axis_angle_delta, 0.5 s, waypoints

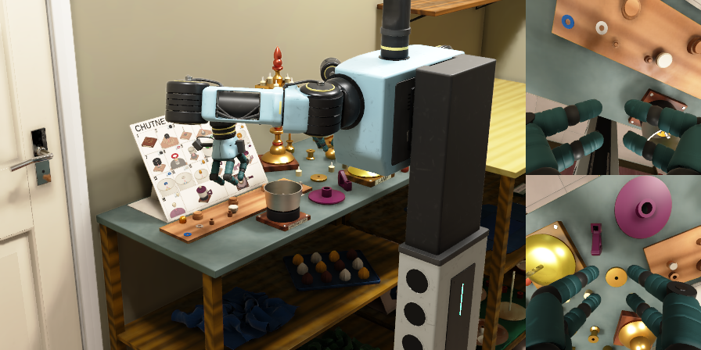R 452 -280 130, 0 0 -100, 38 92 0, 30, tips 18 -23 131, 19 23 131, -19 23 131, -19 -23 132. L 432 143 129, -11 -5 -99, 40 -92 0, 19, tips 19 18 109, 19 -18 109, -19 -18 109, -19 18 108. Base. Camera -919 1446 887, 64 -67 -36, -73 -69 -1

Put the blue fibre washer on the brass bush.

right position: 0.0 0.0 0.0; gripper: 3.0; thumb: 0.0 0.0 0.0; index: 0.0 0.0 0.0; middle: 0.0 0.0 0.0; ring: 0.0 0.0 0.0
left position: 2.0 5.4 -0.7; rotation: -0.20 0.56 -0.80 3.9; gripper: 2.0; thumb: 0.0 0.0 0.0; index: 0.0 0.0 0.0; middle: 0.0 -0.1 0.0; ring: 0.0 0.0 0.0
